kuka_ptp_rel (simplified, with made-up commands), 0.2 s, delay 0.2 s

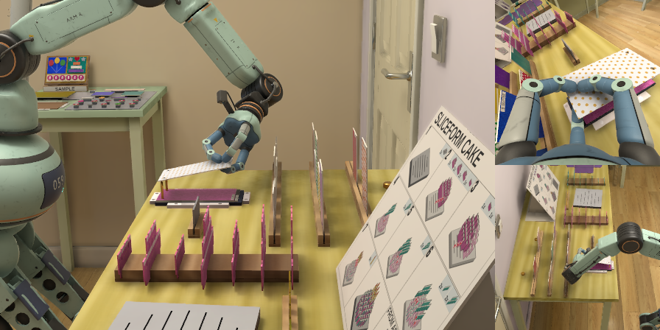R joints 0 51 83 -60 82 -77, 476 -212 81, -31 -85 -42, -52 52 -68, 3, tips 0 -10 133, 9 3 133, -7 4 143. Torso joints 258. Base. Camera 602 -1570 463, -5 96 -27, 100 5 -2

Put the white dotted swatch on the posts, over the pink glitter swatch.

PTP_REL {A1 0.05, A2 0.04, A3 -0.05, A4 0.21, A5 0.17, A6 0.11}
GRIP(0.6)
